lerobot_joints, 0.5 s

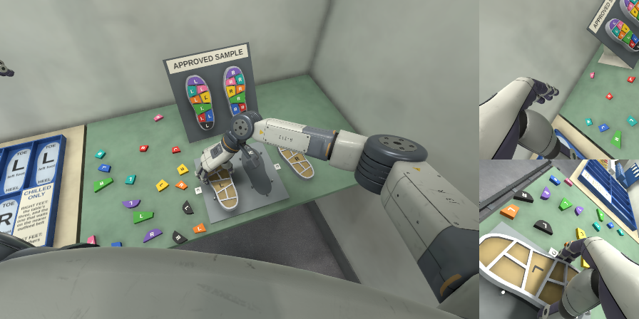R joints 64 5 -93 73 -82 56 120, 431 140 50, 0 -1 -100, -48 88 0, 73, tips 15 -1 125, 24 85 126, 7 88 125, -10 42 56, -22 41 51. L joints -18 67 66 113 81 -103 1, 353 542 405, 0 0 -100, -100 0 0, 96, tips 15 12 123, 21 -106 124, 4 -106 125, -13 -107 122, -28 -104 102. Torso joints 768. Base. Head 10 57. Camera 119 12 666, 53 9 -84, 17 -99 0
{"right_j1.pos": 63.9, "right_j2.pos": 4.6, "right_j3.pos": -92.6, "right_j4.pos": 72.6, "right_j5.pos": -81.7, "right_j6.pos": 56.0, "right_j7.pos": 119.8, "right_grip.pos": 76, "right_thumb_x.pos": 15.0, "right_thumb_y.pos": -1.1, "right_thumb_z.pos": 125.2, "right_index_x.pos": 24.0, "right_index_y.pos": 85.1, "right_index_z.pos": 125.7, "right_middle_x.pos": 6.5, "right_middle_y.pos": 88.0, "right_middle_z.pos": 125.2, "right_ring_x.pos": -9.7, "right_ring_y.pos": 42.1, "right_ring_z.pos": 56.2, "right_little_x.pos": -21.9, "right_little_y.pos": 41.5, "right_little_z.pos": 51.2, "left_j1.pos": -17.7, "left_j2.pos": 66.9, "left_j3.pos": 66.1, "left_j4.pos": 112.6, "left_j5.pos": 81.2, "left_j6.pos": -103.4, "left_j7.pos": 1.3, "left_grip.pos": 100, "left_thumb_x.pos": 15.0, "left_thumb_y.pos": 12.0, "left_thumb_z.pos": 123.1, "left_index_x.pos": 21.1, "left_index_y.pos": -105.7, "left_index_z.pos": 124.2, "left_middle_x.pos": 3.9, "left_middle_y.pos": -106.2, "left_middle_z.pos": 125.3, "left_ring_x.pos": -12.6, "left_ring_y.pos": -106.9, "left_ring_z.pos": 121.5, "left_little_x.pos": -28.2, "left_little_y.pos": -104.4, "left_little_z.pos": 102.2, "t1.pos": 768.4, "forward.pos": 0.0, "left.pos": 0.0, "turn_left.pos": 0.0, "pan.pos": 9.8, "tilt.pos": 57.4}

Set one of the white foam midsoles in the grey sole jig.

{"right_j1.pos": 63.3, "right_j2.pos": 3.4, "right_j3.pos": -91.8, "right_j4.pos": 69.1, "right_j5.pos": -80.9, "right_j6.pos": 55.7, "right_j7.pos": 119.2, "right_grip.pos": 60, "right_thumb_x.pos": 14.9, "right_thumb_y.pos": 11.7, "right_thumb_z.pos": 126.3, "right_index_x.pos": 23.7, "right_index_y.pos": 80.1, "right_index_z.pos": 125.7, "right_middle_x.pos": 6.4, "right_middle_y.pos": 79.9, "right_middle_z.pos": 124.5, "right_ring_x.pos": -9.8, "right_ring_y.pos": 42.2, "right_ring_z.pos": 55.9, "right_little_x.pos": -21.5, "right_little_y.pos": 41.5, "right_little_z.pos": 51.2, "left_j1.pos": -17.7, "left_j2.pos": 66.9, "left_j3.pos": 66.2, "left_j4.pos": 112.6, "left_j5.pos": 81.2, "left_j6.pos": -103.4, "left_j7.pos": 1.3, "left_grip.pos": 100, "left_thumb_x.pos": 15.0, "left_thumb_y.pos": 12.0, "left_thumb_z.pos": 123.1, "left_index_x.pos": 21.1, "left_index_y.pos": -105.7, "left_index_z.pos": 124.2, "left_middle_x.pos": 3.9, "left_middle_y.pos": -106.2, "left_middle_z.pos": 125.3, "left_ring_x.pos": -12.6, "left_ring_y.pos": -106.9, "left_ring_z.pos": 121.5, "left_little_x.pos": -28.2, "left_little_y.pos": -104.4, "left_little_z.pos": 102.2, "t1.pos": 768.4, "forward.pos": -0.1, "left.pos": 0.2, "turn_left.pos": 0.0, "pan.pos": 9.8, "tilt.pos": 57.4}
